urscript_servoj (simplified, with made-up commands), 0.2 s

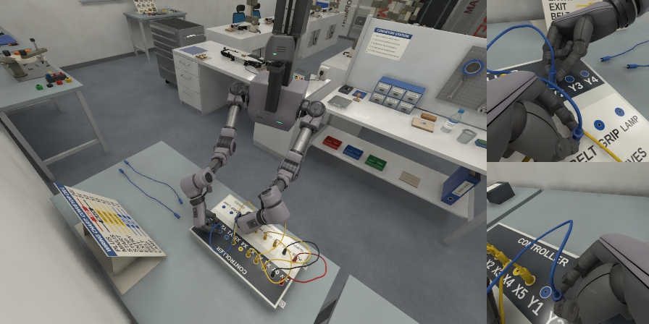R joints 57 -12 49 29 -73 21, 718 3 80, -21 69 -69, 98 11 -19, 1, tips 15 34 124, 21 55 126, 5 45 63, -12 43 56, -28 40 51. L joints 51 -5 65 40 -100 0, 626 67 75, -47 -45 -76, -82 54 19, 0, tips 11 -36 124, 21 -55 126, 5 -45 63, -12 -43 56, -28 -40 51. Torso joints 338. Base. Camera 1143 249 936, -68 -25 -68, -40 91 6
right: servoj([0.9888, -0.2070, 0.8568, 0.5054, -1.2716, 0.3658])
right: rq_move(252)
right: set_thumb([0.015, 0.034, 0.124])
right: set_index([0.021, 0.055, 0.126])
right: set_middle([0.005, 0.045, 0.063])
right: set_ring([-0.012, 0.043, 0.056])
right: set_little([-0.028, 0.040, 0.051])
left: servoj([0.8842, -0.0883, 1.1282, 0.7032, -1.7474, 0.0067])
left: rq_move(255)
left: set_thumb([0.011, -0.036, 0.124])
left: set_index([0.021, -0.055, 0.126])
left: set_middle([0.005, -0.045, 0.063])
left: set_ring([-0.012, -0.043, 0.056])
left: set_little([-0.028, -0.040, 0.051])
set_torso([0.338])
set_base([0.000, 0.000, 0.0000])

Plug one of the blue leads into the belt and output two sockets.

right: servoj([0.9869, -0.2075, 0.8594, 0.5048, -1.2722, 0.3661])
right: rq_move(255)
right: set_thumb([0.015, 0.036, 0.124])
right: set_index([0.021, 0.053, 0.125])
left: servoj([0.8819, -0.0890, 1.1303, 0.7033, -1.7472, 0.0063])
left: set_thumb([0.016, -0.045, 0.121])
left: set_index([0.021, -0.048, 0.122])
left: set_middle([0.005, -0.045, 0.067])
left: set_ring([-0.012, -0.041, 0.060])
left: set_little([-0.028, -0.039, 0.054])
